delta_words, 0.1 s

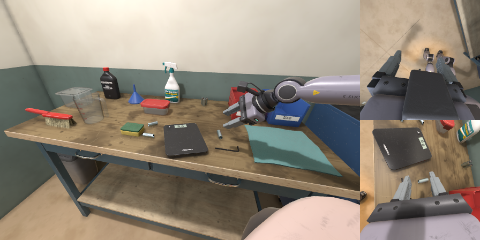R 181 257 460, -51 70 50, 14 -50 85, 48. L -539 228 73, 0 100 0, 85 0 53, 94. Camera 1289, 0 49 87, 100 0 0

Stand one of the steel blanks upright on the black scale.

R left 1 down 7 away 14 tipnear 1 cw 13 tipleft 6 L right 0
